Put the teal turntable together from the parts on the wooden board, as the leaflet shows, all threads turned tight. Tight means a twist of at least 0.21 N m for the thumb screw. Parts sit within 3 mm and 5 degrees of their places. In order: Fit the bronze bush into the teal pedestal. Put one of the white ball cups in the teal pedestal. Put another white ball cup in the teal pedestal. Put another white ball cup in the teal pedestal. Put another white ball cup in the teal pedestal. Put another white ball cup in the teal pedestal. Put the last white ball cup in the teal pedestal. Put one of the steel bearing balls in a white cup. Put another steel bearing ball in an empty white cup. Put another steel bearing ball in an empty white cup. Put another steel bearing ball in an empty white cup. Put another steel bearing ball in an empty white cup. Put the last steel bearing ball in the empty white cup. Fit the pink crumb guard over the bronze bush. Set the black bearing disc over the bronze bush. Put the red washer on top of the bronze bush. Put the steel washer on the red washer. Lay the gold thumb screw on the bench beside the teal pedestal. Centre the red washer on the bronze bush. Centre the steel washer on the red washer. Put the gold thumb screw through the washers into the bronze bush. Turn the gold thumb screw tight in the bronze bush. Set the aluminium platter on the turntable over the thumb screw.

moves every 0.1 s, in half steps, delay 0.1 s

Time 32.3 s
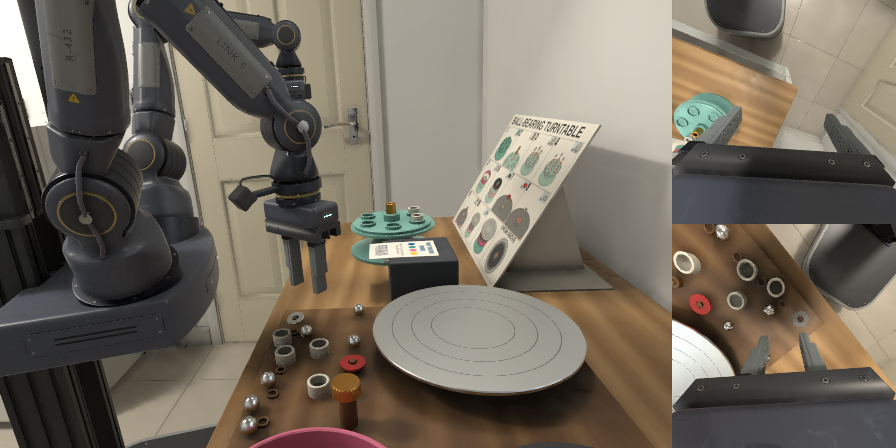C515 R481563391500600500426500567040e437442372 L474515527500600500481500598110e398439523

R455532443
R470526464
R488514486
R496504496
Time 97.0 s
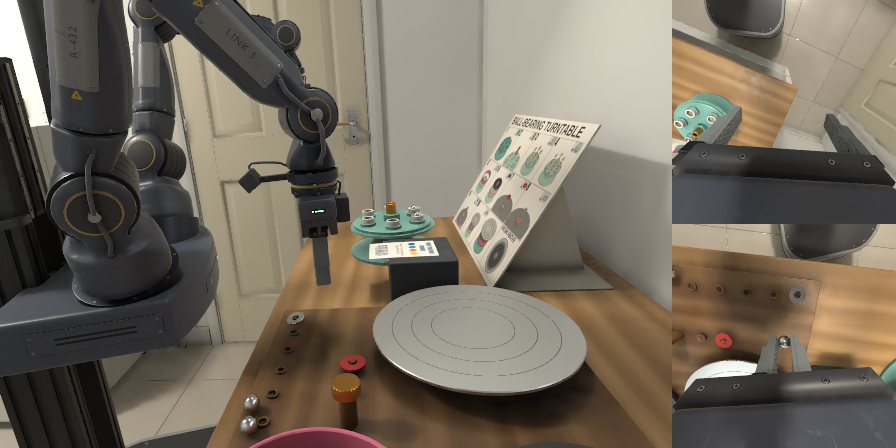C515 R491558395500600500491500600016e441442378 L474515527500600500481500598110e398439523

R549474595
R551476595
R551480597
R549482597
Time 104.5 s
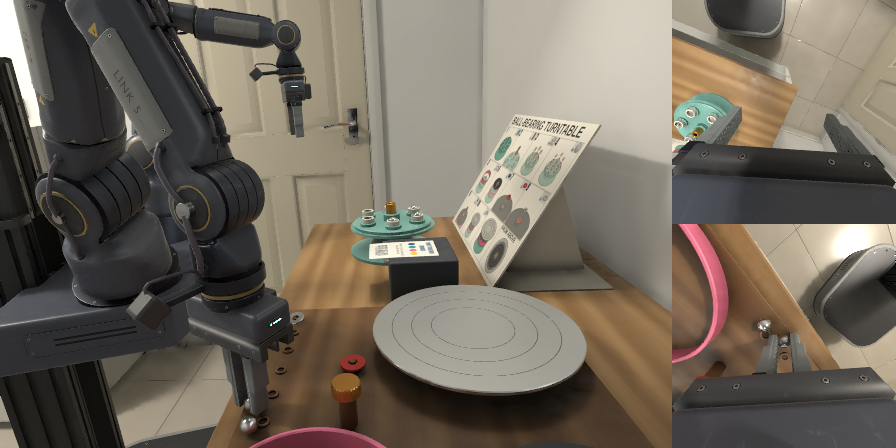C515 R469575349500600500420500560016e438446363 L474515527500600500481500598110e398439523

R508462528
R517454558
R527458584
R533466600
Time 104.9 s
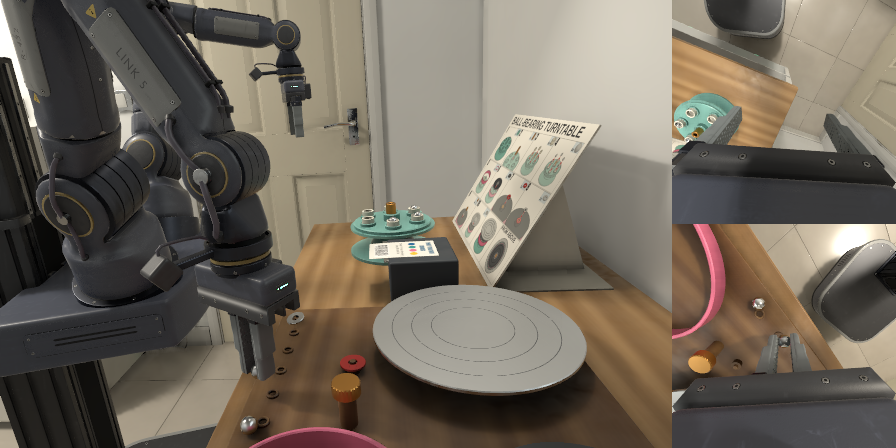C515 R473566360500600500420500560016e431442367 L474515527500600500481500598110e398439523

R533476606
R533478606
R535478608
R535478606
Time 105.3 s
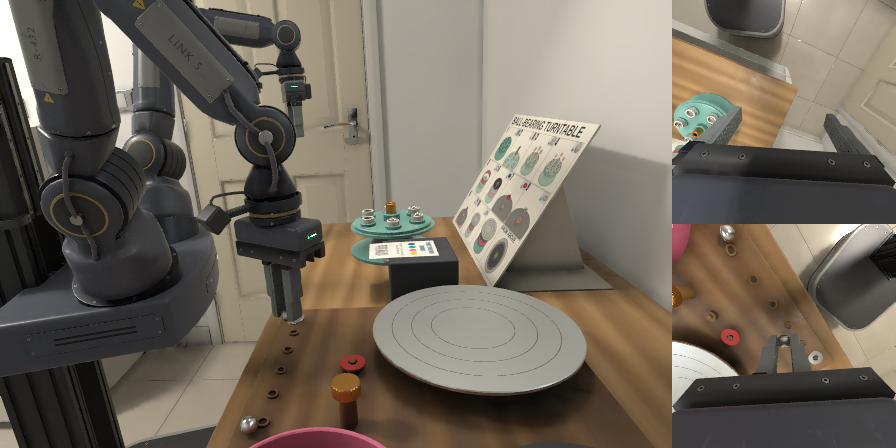C515 R479562379500600499420500560016e432441370 L474515527500600500481500598110e398439523

R535478606
R535478606
R535478606
R535478608
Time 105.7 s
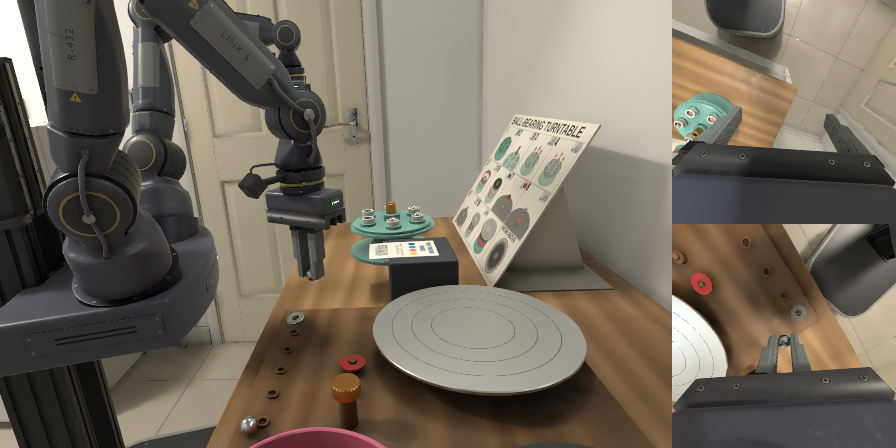C515 R486558400500600499420500560016e438442375 L474515527500600500481500598110e398439523

R535478608
R535478606
R535478606
R535478606
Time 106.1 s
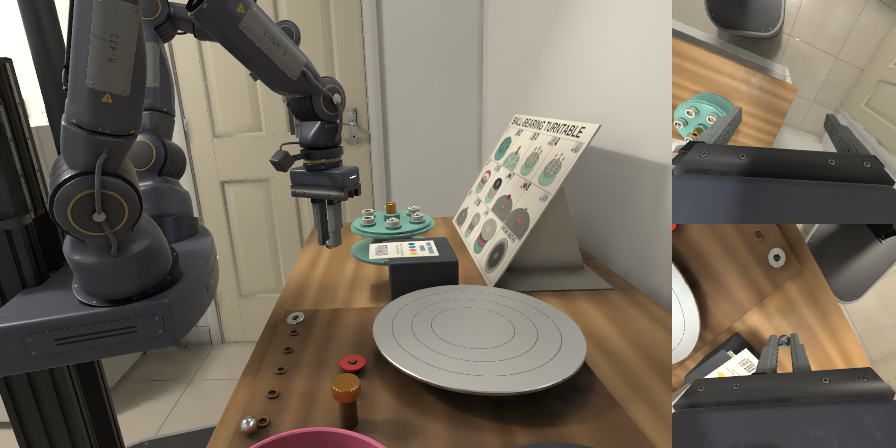C515 R494553422499600499420500560016e447443384 L474515527500600500481500598110e398439523

R535478606
R533480604
R533484604
R535488606
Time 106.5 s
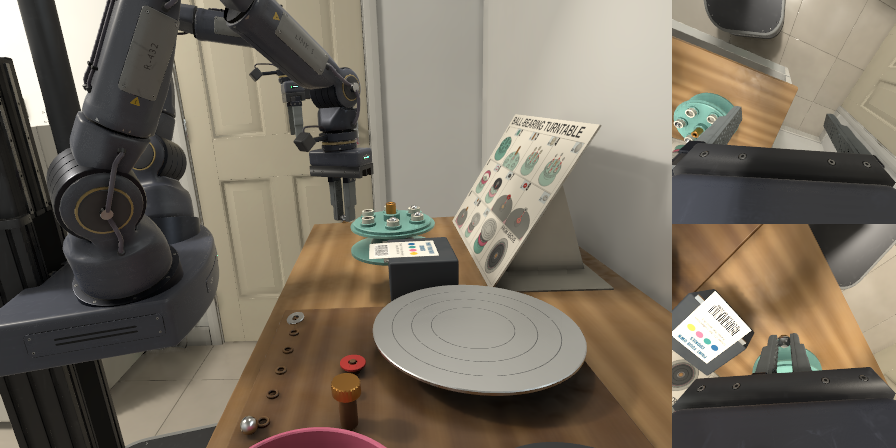C515 R501549445499600499420500560016e455446396 L474515527500600500481500598110e398439523

R535496608
R535504604
R535508604
R533510600
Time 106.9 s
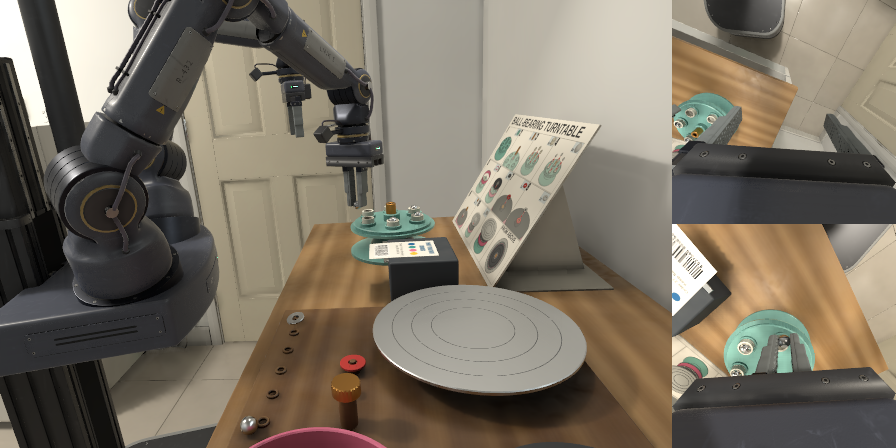C515 R509549470499600499420500560016e465455415 L474515527500600500481500598110e398439523

R527514584
R519518556
R510516528
hold
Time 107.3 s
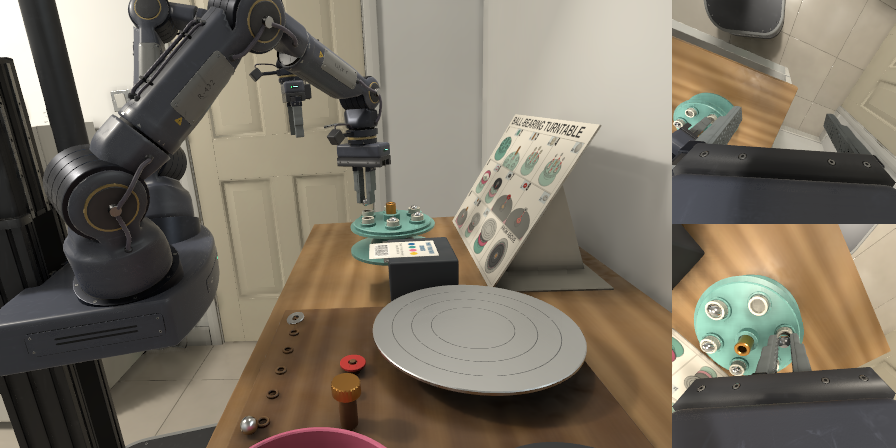C515 R513552482499600499420500560016e469462425 L474515528500600500481500598110e398439523

hold
hold
hold
R500506496
R500512496
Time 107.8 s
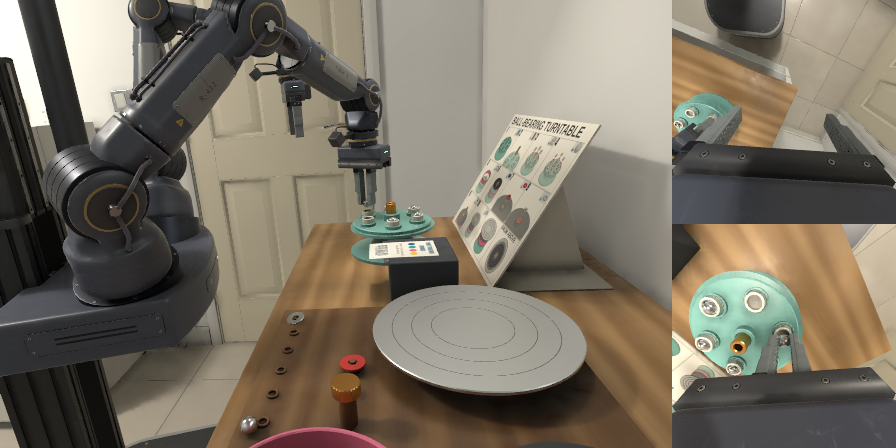C515 R513553483500600500420500560016e469463426 L474515527500600500481500598110e398439523

R500516496
R498514496500500498514
hold
hold
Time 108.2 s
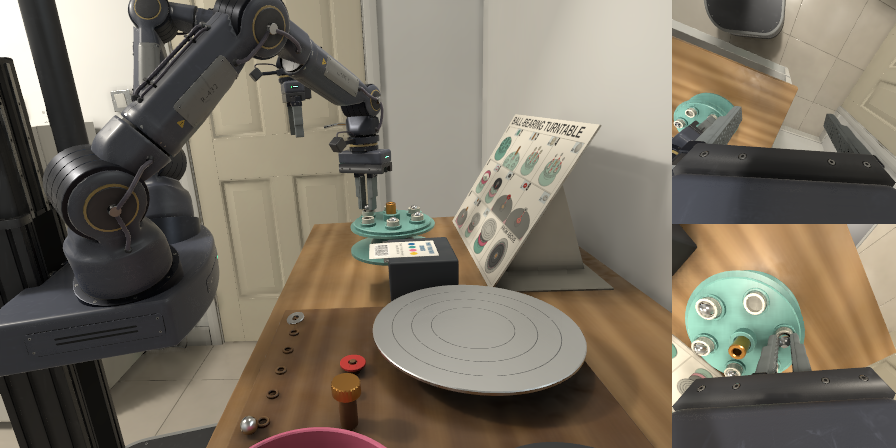C515 R514556483500600500420500560016e470464427 L474515528500600500481500598110e398439523

hold
hold
hold
R500496498
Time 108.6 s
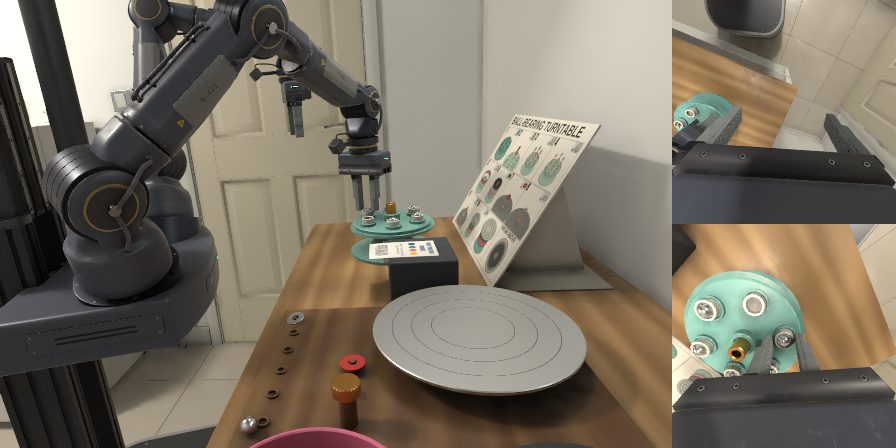C515 R514556483500600500420501560030e470464427 L474515527500600500481500598110e398439523

R500482498
R496466490500502500503
R485460460502506500500
R473468424500510500500
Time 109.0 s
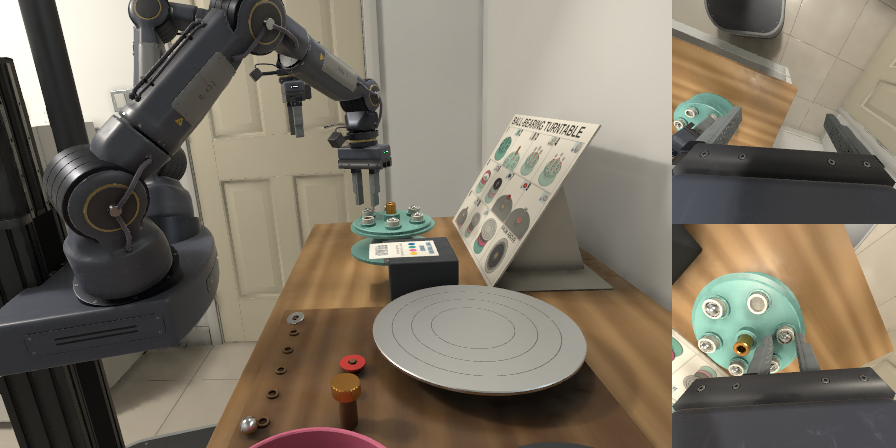C515 R513551480500600500421500561030e468461423 L474515528500600500481500598110e398439523

R467482398500516500500
R464494386500520502500
R464502384500522502500
R464504384500520500500
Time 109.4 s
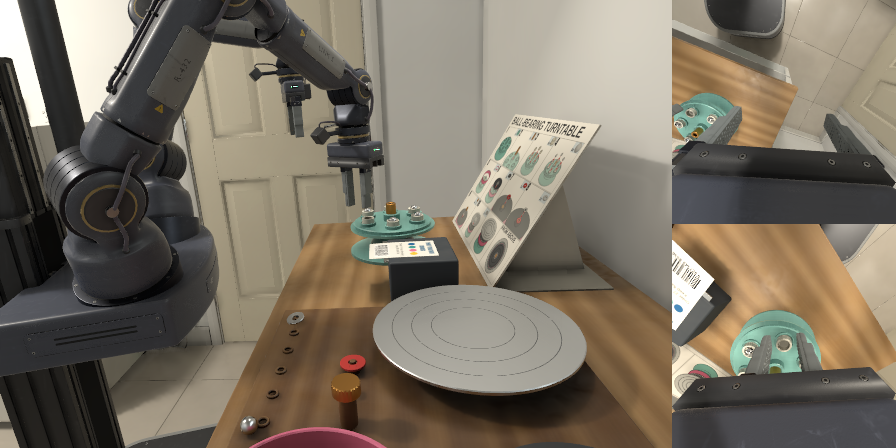C515 R507549461500600500428500570033e463452412 L474515527500600500481500598110e398439523

R464508384500520500500
R464510386500522500500
R462514383498522500500
R462516383498522500500
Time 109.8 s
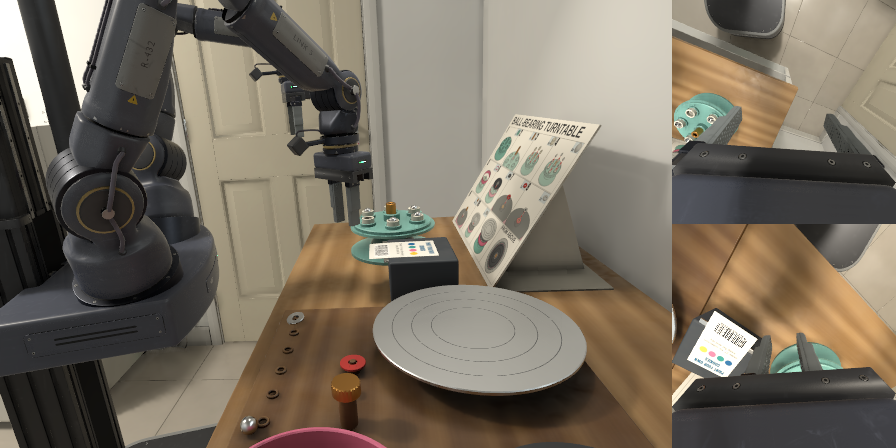C515 R500551437501600501440500580033e454446397 L474515527500600500481500598110e398439523

R464516386500520502500
R464516384500522502500
R464516386500522500500
R462518385498520500500
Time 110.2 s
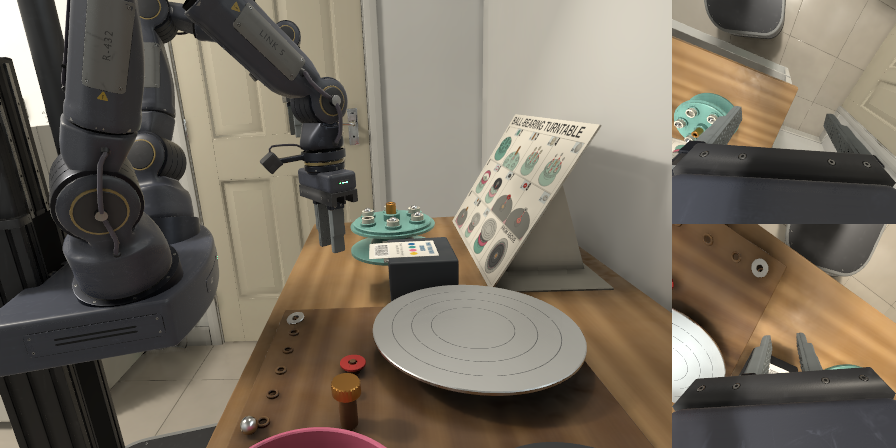C515 R493555414500600501452499588033e446442384 L474515527500600500481500598110e398439523

R464516386498520500500
R463516388500520500500
R464516388500522500500
R462516385500522500500
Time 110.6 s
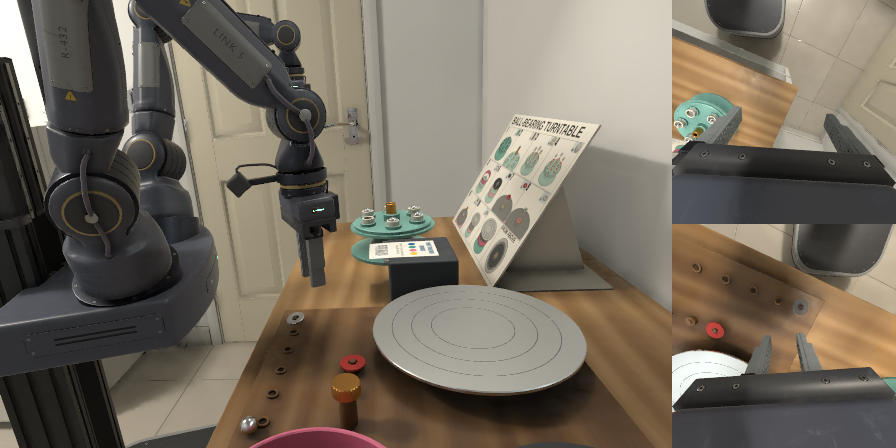C515 R485559391500600501465499594033e437441375 L474515527500600500481500598110e398439523

R464516384498522500500
R462516383498522500500
R464518386498522500500
R464518386500520500500
